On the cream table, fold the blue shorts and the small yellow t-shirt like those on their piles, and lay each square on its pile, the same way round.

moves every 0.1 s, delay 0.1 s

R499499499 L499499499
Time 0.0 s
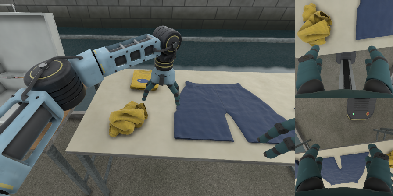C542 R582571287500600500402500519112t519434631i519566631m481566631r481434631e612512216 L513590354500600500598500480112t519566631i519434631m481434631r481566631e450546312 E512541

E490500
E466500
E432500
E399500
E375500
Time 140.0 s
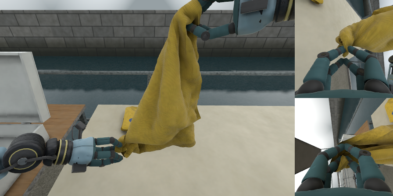C532 R524504334420521556517598488000t519497631i519506633m481507633r481493633e613545272 L476594319579550536558420485000t519514629i519499630m481495631r481504632e375564249 E500532

hold
hold
hold
Li500528480m500532478r500469478
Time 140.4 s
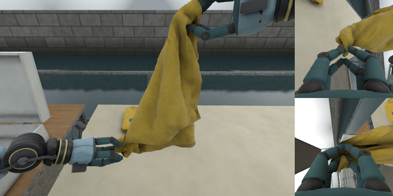C532 R524504334420521556517598488000t519497631i519506633m481507633r481493633e613545272 L476594319579550536558420485000t519514629i519499630m481495631r481504632e375564249 E500532

Lt500490496i500515490m500519488r500482488
Lt500509501i500486500m500490499r500510499
Lt500522502i500470502m500472500r500531500
Lt500525502i500466502
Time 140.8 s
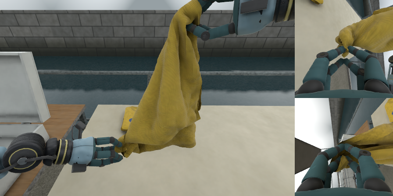C532 R524504334420521556517598488000t519497631i519506633m481507633r481493633e613545272 L476594319579550536558420485014t519521630i519491630m481489631r481512631e375564249 E500532

Li500469500m500473500r500527500
Lt500507500i500483499
hold
Li500498500
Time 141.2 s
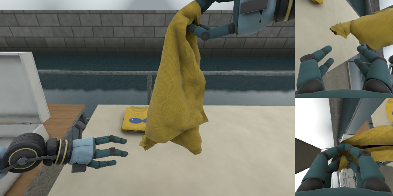C532 R524504334420521556517598488000t519497631i519506633m481507633r481493633e613545272 L476594319579550536558420485060t519539631i519462631m481463631r481537631e375564249 E500532

Lm500499500
hold
hold
hold
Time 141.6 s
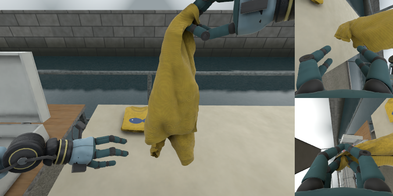C532 R524504334420521556517598488000t519497631i519506633m481507633r481493633e613545272 L476594319579550536558420485061t519539631i519462631m481462631r481538631e375564249 E500532

hold
Rr500535475
hold
hold
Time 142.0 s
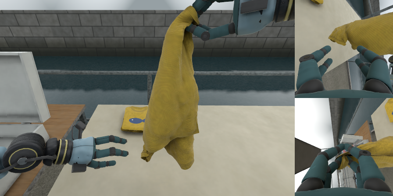C532 R524504334420521556517598488000t519497631i519506633m481508634r481494632e613545272 L476594319579550536558420485061t519539631i519462631m481462631r481538631e375564249 E500532

hold
hold
L498500499500500499500
L496499498
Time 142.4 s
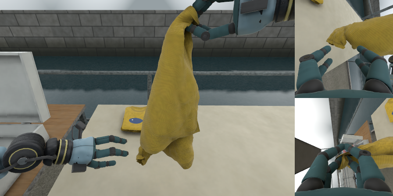C532 R524504334420521556517598488000t519497631i519506633m481507634r481494632e613545272 L476594319579550536558420485061t519539631i519462631m481462631r481538631e375564249 E500532

L492499496499501498500
L489498495499501497500
L485498494499501497500
L483497493499501497500
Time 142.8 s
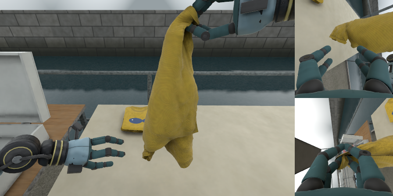C532 R524504334420521556517598488000t519497631i519506633m481507634r481494632e613545272 L473593318580548535556418486061t519538631i519462631m481462631r481538631e374563246 E500532

L481497492499501497500
L481497492499502497500
L486498494
hold
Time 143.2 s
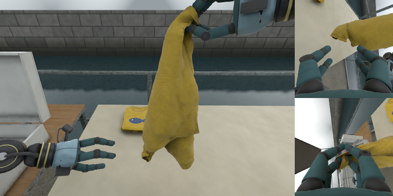C532 R524504334420521556517598488000t519497631i519506633m481507634r481494632e613545272 L467592316582546534553416486061t519538631i519462631m481462631r481538631e373561240 E500532

hold
hold
hold
hold
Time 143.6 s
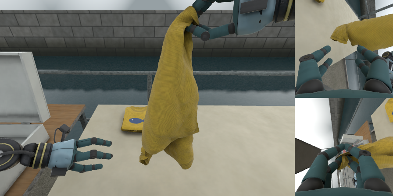C532 R524504335420521556517598488000t519497631i519506633m481507634r481494632e613545272 L466592316583546533552416486061t519538631i519462631m481462631r481538631e373560238 E500532

hold
hold
hold
hold
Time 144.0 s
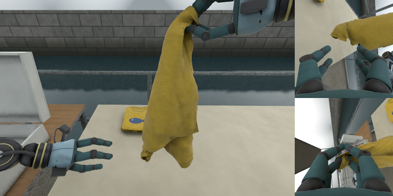C532 R524504334420521556517598488000t519497631i519506633m481507634r481494632e613545272 L466592316583546533552416486061t519538631i519462631m481462631r481538631e373560238 E500532

hold
hold
hold
hold
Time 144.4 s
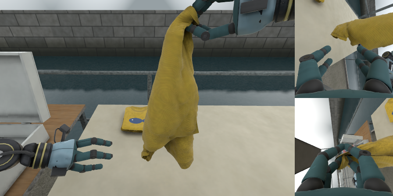C532 R524504334420521556517598488000t519497631i519506633m481507634r481494632e613545272 L466592316583546533552416486061t519538631i519462631m481462631r481538631e373560238 E500532

hold
hold
hold
hold
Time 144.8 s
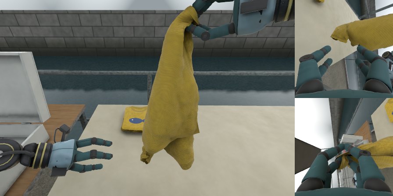C532 R524504334420521556517598488000t519497631i519506633m481507634r481494632e613545272 L466592316583546533552416486061t519538631i519462631m481462631r481538631e373560238 E500532

hold
hold
hold
hold
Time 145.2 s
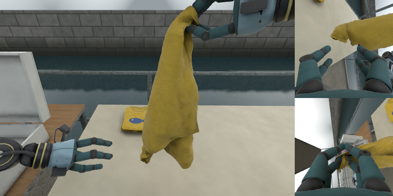C532 R524504334420521556517598488000t519497631i519506633m481507634r481494632e613545272 L466592316583546533552416486061t519538631i519462631m481462631r481538631e373560238 E500532

hold
hold
hold
hold
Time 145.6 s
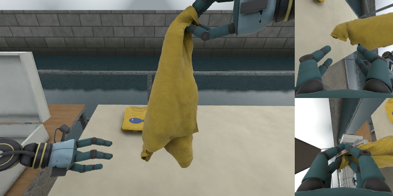C532 R524504334420521556517598488000t519497631i519506633m481507634r481494632e613545272 L466592316583546533552416486061t519538631i519462631m481462631r481538631e373560238 E500532

hold
hold
hold
hold
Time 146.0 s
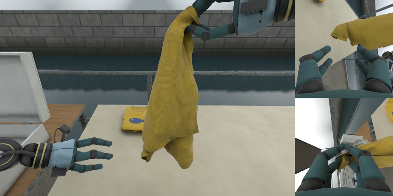C532 R524504334420521556517598488000t519497631i519506633m481507634r481494632e613545272 L466592316583546533552416486061t519538631i519462631m481462631r481538631e373560238 E500532

hold
hold
hold
hold
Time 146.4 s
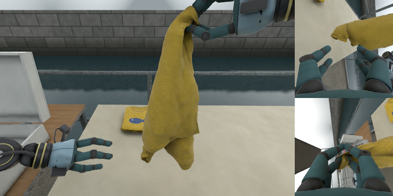C532 R524504334420521556517598488000t519497631i519506633m481507634r481494632e613545272 L466592316583546533552416486061t519538631i519462631m481462631r481538631e373560238 E500532

hold
hold
hold
hold
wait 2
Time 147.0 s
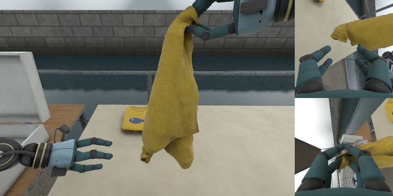C532 R524504334420521556517598488000t519497631i519506633m481507634r481494632e613545272 L466592316583546533552416486061t519538631i519462631m481462631r481538631e373560238 E500532

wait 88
R501499499 Lt500499500i500501500m500501500r500499500
R500499503500502500500 L502498502501499502500t500495500i500505500m500505500r500495500
R499499508500504500500 L505497506501498505500
R497499515500507500500 L509494511502496509500t500499500i500501500m500501500r500499500
R495500521500510500500 L512492515503494512500t500494499i500510499m500510499r500490499
R494500524499511499500 L513490517504493514500t500499500i500501500m500501500r500499500
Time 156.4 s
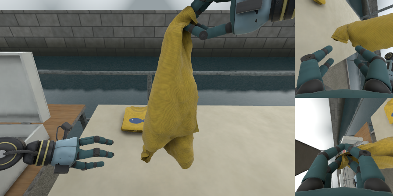C532 R523503337422521559517598487000t519497631i519506633m481508634r481494632e612544273 L467592318580549535556418486053t519534631i519465631m481466631r481535631e373561241 E500532

R493500524499512499500 L513489517505493514500t500494499i500509499m500509499r500491499
R493499523499512499500 L514489517505493514500t500501500i500498500m500498500r500502500
R492499523500512500500 L514490516505493514500
R492499523500513500500 L514490515504493514500
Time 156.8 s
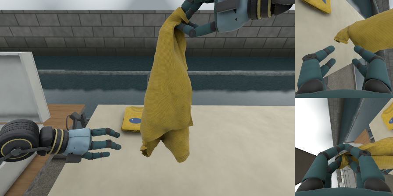C532 R521504347432523570516597483000t519497631i519506633m481508634r481494632e607540277 L472588325567560544571431487045t519531631i519470631m481471631r481530631e377563254 E500532

R491499523500513499500 L514489514504493514500
R490499522500513499500 L515489512504493514500
R490499521500512499500 L515489511505493514500
R489499520500512500500 L515489509506494514500
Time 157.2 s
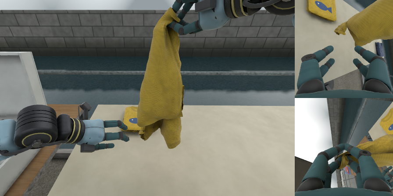C532 R518504354442524578514597481000t519497631i519506633m481508634r481494632e602537280 L476586329554567550581442490049t519533631i519468631m481468631r481533631e381563264 E500532

R489499520500512500500 L514489509508495514500
R488499520500513500500 L515489507509496513500
R488499520500513500500 L515490507510496513500
R487499519500513500500 L515490506510497513500
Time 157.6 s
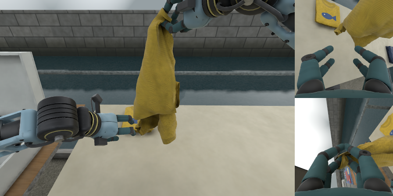C532 R514504363454524586511597478000t519497631i519506633m481508634r481494632e593532285 L481582333538571560591459491049t519533631i519468631m481468631r481533631e391560277 E500532

R486499519500513500500e472486509 L515490506510497513500
R485499519500513500500 L515490505510497513500
R484498518500512500500 L515490505510497513500
R484499518500512500500 L515490504510497513500
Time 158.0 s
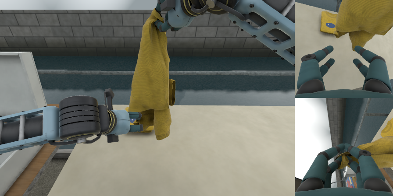C532 R510504369466525591509597476000t519497631i519506633m481508634r481494632e586529287 L485579336526569568596472491049t519533631i519468631m481468631r481533631e397557283 E500532

R484499517500512500500 L516490503510498512500
R486500514500511500500 L514491501508498510500
R489499510500509500500 L511492500507498508500
R493499505 L506496499504499505500
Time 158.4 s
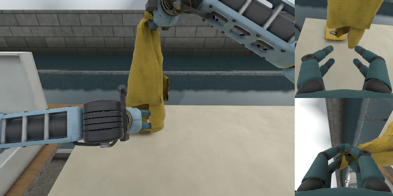C532 R505504376479526594505597475000t519497631i519506633m481508634r481494632e575526289 L490576337515564576599487492049t519533631i519468631m481468631r481533631e407553290 E500532

L503497499
hold
hold
hold
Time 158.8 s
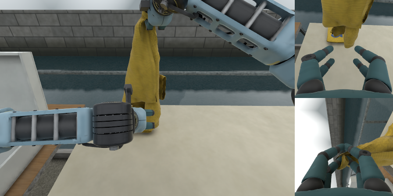C532 R504504378483526595504597475000t519497631i519506633m481508634r481494632e571525290 L491575338511562578599492492049t519533631i519468631m481468631r481533631e410552291 E500532

hold
hold
hold
hold
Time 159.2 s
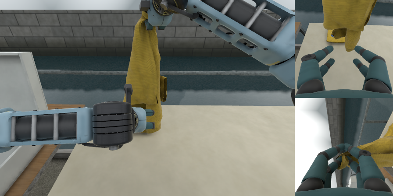C532 R504504378483526595504597475000t519497631i519506633m481508634r481494632e571525290 L491575338511562578599492492049t519533631i519468631m481468631r481533631e410552291 E500532

hold
hold
hold
hold
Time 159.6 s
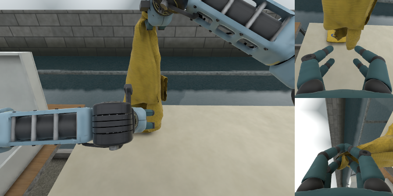C532 R504504378483526595504597475000t519497631i519506633m481508634r481494632e571525290 L491575338511562578599492492049t519533631i519468631m481468631r481533631e410552291 E500532

hold
hold
hold
hold
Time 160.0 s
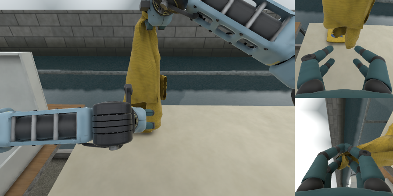C532 R504504378483526595504597475000t519497631i519506633m481508634r481494632e571525290 L491575338511562578599492492049t519533631i519468631m481468631r481533631e410552291 E500532

hold
hold
hold
hold
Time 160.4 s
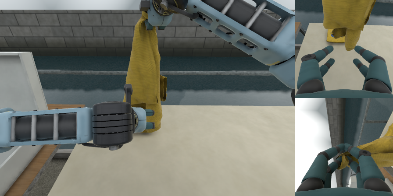C532 R504504378483526595504597475000t519497631i519506633m481508634r481494632e571525290 L491575338511562578599492492049t519533631i519468631m481468631r481533631e410552291 E500532

hold
hold
hold
hold
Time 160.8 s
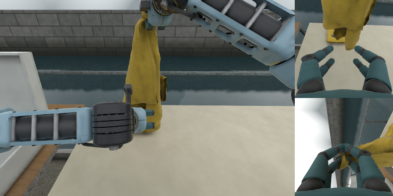C532 R504504378483526595504597475000t519497631i519506633m481508634r481494632e571525290 L491575338511562578599492492049t519533631i519468631m481468631r481533631e410552291 E500532

hold
hold
hold
hold
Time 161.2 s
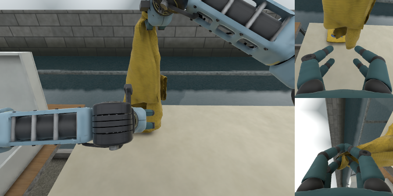C532 R504504378483526595504597475000t519497631i519506633m481508634r481494632e571525290 L491575338511562578599492492049t519533631i519468631m481468631r481533631e410552291 E500532

hold
hold
hold
hold
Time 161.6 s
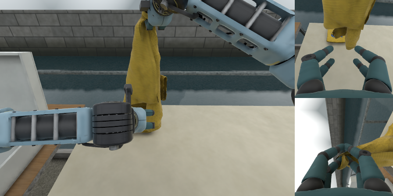C532 R504504378483526595504597475000t519497631i519506633m481508634r481494632e571525290 L491575338511562578599492492049t519533631i519468631m481468631r481533631e410552291 E500532

hold
hold
hold
hold
hold
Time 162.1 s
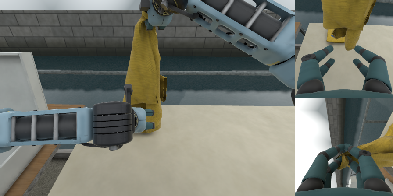C532 R504504378483526595504597475000t519497631i519506633m481508634r481494632e571525290 L491575338511562578599492492049t519533631i519468631m481468631r481533631e410552291 E500532

hold
hold
hold
hold
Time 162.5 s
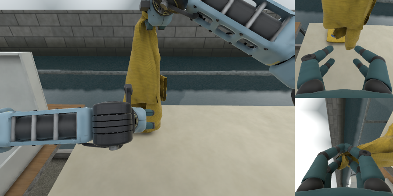C532 R504504378483526595504597475000t519497631i519506633m481508634r481494632e571525290 L491575338511562578599492492049t519533631i519468631m481468631r481533631e410552291 E500532

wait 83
R502499498500503500500 L504499499501498501500t500498500i500503500m500503500r500497500
R503499498500505500500 L507498500501496501500t500492499i500513498m500512498r500488498
R505499498500509500500 L513496501501493501500t500496500i500505500m500505500r500495500
R507499499500512500500 L517494501501490502500t500489498i500515497m500515497r500485497
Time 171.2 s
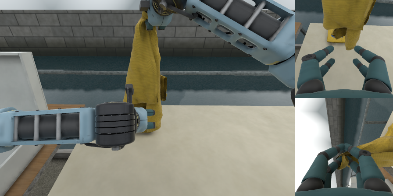C532 R504504378485526595504597474000t519497631i519506633m481508634r481494632e570525290 L492575338510561578600492494044t519531631i519470631m481470631r481530631e412551292 E500532

R507499499500513500500 L520493502502489502500t500502501i500495501m500496501r500504501
R507499498500514500500 L520493502503488502500
R507499498500514500500 L520493502503488502500e538484507
R507499498500515500500 L520493501502488502500m500495501e538477503
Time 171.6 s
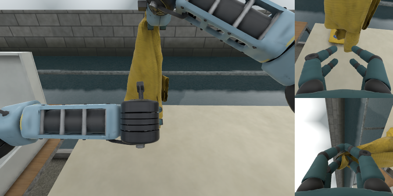C532 R506504378499526597500597474000t519497631i519506633m481508634r481494632e566523289 L498573339499560580600494506036t519527631i519475630m481475630r481525630e423549296 E500532

R507499498501515500500 L520493502502489502500e538474500
R507499498501514500500 L520493502502489502500e538474497
R507499498500514500500 L520493502502489502500e538476495
R507499498500514500500 L520492502502489502500e539478493
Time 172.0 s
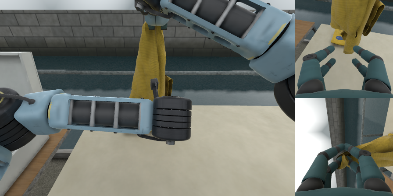C532 R509504378515526595496597475000t519497631i519506633m481507634r481494632e560521288 L504571340486558580598497519043t519529631i519470631m481470631r481529631e436541296 E500532

R507499498500515500500 L520493502502489502500e540480491
R507499498501515499500 L519493502502489502500e540482489
R507499498500514500500 L519493502503488502500e541484487
R507499498500514500500 L519493502503489502500e540487486
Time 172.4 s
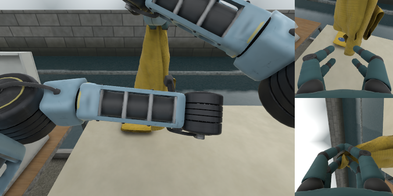C532 R512504378533526591491597476000t519497631i519506633m481508634r481494632e551520287 L511568342472556578594499534043t519529631i519470631m481470631r481530631e452532292 E500532

R506499499500512500500 L517493502502491502500e535493488
R504499499500509500500 L513495501502493501500
R502499498500505500500 L507497500501496501500
hold
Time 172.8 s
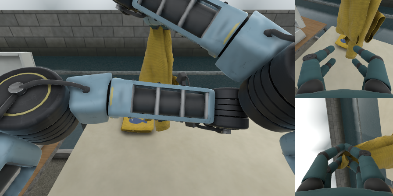C532 R514504378543526586488596477000t519497631i519506633m481508634r481494632e544520286 L516567343463553576590500544043t519529631i519470631m481470631r481530631e461530289 E500532

hold
L500499499
hold
hold
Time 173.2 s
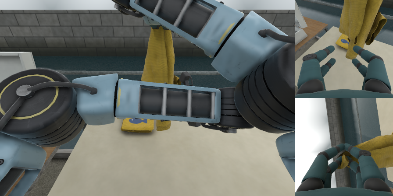C532 R515504378545527585488596477000t519497631i519506633m481508634r481494632e543521286 L517566343461553576589501545043t519529631i519470631m481470631r481530631e463530289 E500532

hold
hold
R499500498 L498499499
hold
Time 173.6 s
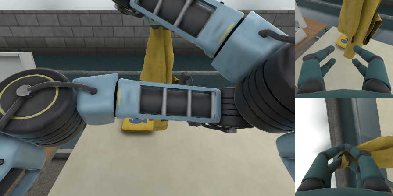C532 R515504378545527585488596477000t519497631i519506633m481508634r481494632e543521286 L517566343462553576589500545043t519529631i519470631m481470631r481530631e463530289 E500532

hold
hold
hold
R500499498
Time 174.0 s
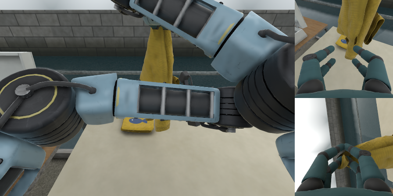C532 R515504378545526585488596477000t519497631i519506633m481508634r481494632e543521286 L517566343462553576589500545043t519529631i519470631m481470631r481530631e463530289 E500532

hold
hold
hold
hold
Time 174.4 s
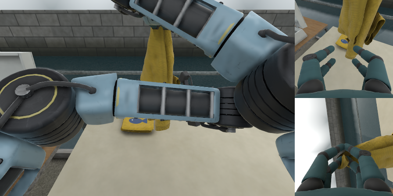C532 R515504378545527585488596477000t519497631i519506633m481508634r481494632e543521286 L517566343462553576589500545043t519529631i519470631m481470631r481530631e463530289 E500532

hold
hold
hold
hold
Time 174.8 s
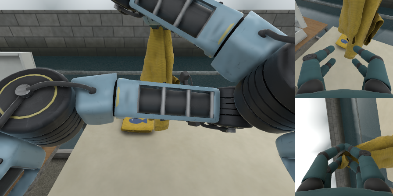C532 R515504378545527585488596477000t519497631i519506633m481508634r481494632e543521286 L517566343462553576589500545043t519529631i519470631m481470631r481530631e463530289 E500532

hold
hold
hold
hold
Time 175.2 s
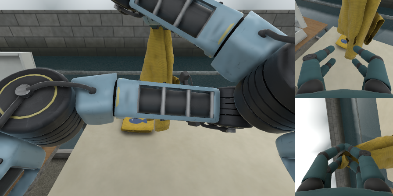C532 R515504378545527585488596477000t519497631i519506633m481508634r481494632e543521286 L517566343462553576589500545043t519529631i519470631m481470631r481530631e463530289 E500532

hold
hold
hold
hold
